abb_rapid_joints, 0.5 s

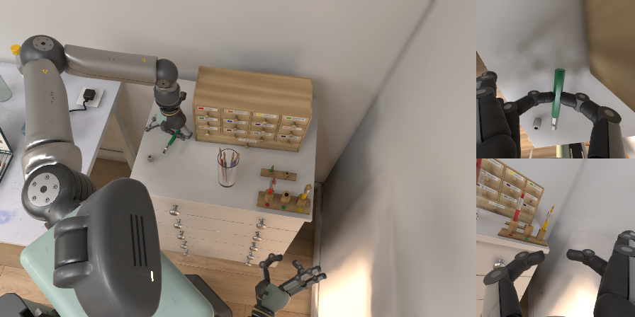R joints 1 56 -85 128 71 6 78, 399 -159 88, 95 30 8, 22 -84 50, 32, tips 0 -25 129, 23 99 132, 0 24 131, -23 101 131. L joints 106 65 -123 110 -71 0 -118, 455 384 34, 0 0 -100, 33 -94 0, 7, tips 0 16 128, 23 -93 137, 0 -9 130, -23 -92 137. Torso joints 712. Base. Camera 86 -195 1125, 37 30 -88, 70 -71 5
T_ROB_R: MoveAbsJ [0.8,56.1,-84.8,128.0,70.6,5.8,78.4], vmax, fine, tool0;
T_ROB_R: g_MoveTo 31.6;
T_ROB_R: Set_thumb [0.0,-25.5,128.8];
T_ROB_R: Set_index [23.0,98.8,132.5];
T_ROB_R: Set_middle [0.0,23.8,130.5];
T_ROB_R: Set_ring [-23.0,100.7,130.9];
T_ROB_L: MoveAbsJ [106.0,65.2,-122.6,110.2,-71.0,-0.1,-117.8], vmax, fine, tool0;
T_ROB_L: g_MoveTo 6.8;
T_ROB_L: Set_thumb [0.0,15.5,128.2];
T_ROB_L: Set_index [23.0,-92.7,136.8];
T_ROB_L: Set_middle [0.0,-9.0,129.7];
T_ROB_L: Set_ring [-23.0,-92.3,137.1];
Set_torso [712.0];
Set_base [0.0,0.0,0.0];

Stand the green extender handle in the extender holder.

T_ROB_R: MoveAbsJ [0.8,56.1,-84.7,128.0,70.6,5.8,78.5], vmax, fine, tool0;
T_ROB_R: g_MoveTo 31.9;
T_ROB_R: Set_thumb [0.0,-25.8,128.9];
T_ROB_R: Set_index [23.0,103.6,128.0];
T_ROB_R: Set_middle [0.0,24.7,130.4];
T_ROB_R: Set_ring [-23.0,103.3,128.4];
T_ROB_L: MoveAbsJ [110.8,66.7,-119.6,112.5,-77.5,3.4,-116.8], vmax, fine, tool0;
T_ROB_L: g_MoveTo 0.0;
T_ROB_L: Set_thumb [0.0,7.2,124.6];
T_ROB_L: Set_index [23.0,-88.0,139.9];
T_ROB_L: Set_middle [0.0,3.1,123.5];
T_ROB_L: Set_ring [-23.0,-91.9,136.9];
Set_base [0.1,0.0,0.0];
